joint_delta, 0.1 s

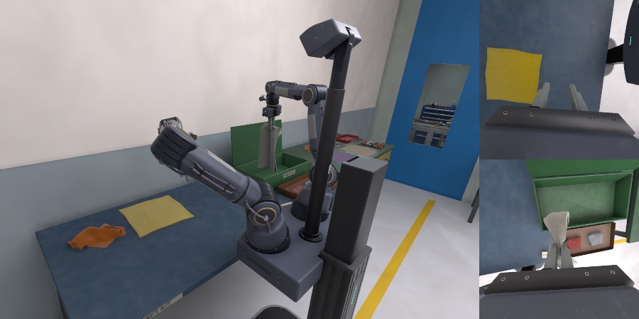R joints -34 23 -53 69 -10 84 -15, 489 -366 1228, 9 -18 -98, -2 -98 18, 7. L joints 54 35 75 95 -39 79 -63, 450 236 1092, 0 -27 -96, -100 1 -1, 38. Torso joints 570. Base. Camera -390 776 1523, 66 -67 -33, -70 -71 6

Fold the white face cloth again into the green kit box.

R499500499501498500501499 L501500500500500500500500 B525445499
